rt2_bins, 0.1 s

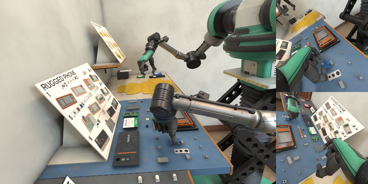R 450 -200 168, -11 12 -99, 74 67 0, 36, tips 15 12 111, 15 82 113, 6 43 74, -10 41 66, -21 39 60. L 404 192 23, -16 0 -99, 2 100 0, 18, tips 17 -23 106, 17 -70 107, 6 -44 74, -10 -40 66, -21 -39 59. Base. Camera 500 627 349, 2 -95 -32, -100 0 -8

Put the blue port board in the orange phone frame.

0 128 128 128 128 128 128 159 128 128 128 128 128 128 128 128 128 128 128 128 128 128 128 126 128 126 128 128 128 206 128 128 128 128 128 128 128 128 128 128 128 128 128 128 128 128 128 128
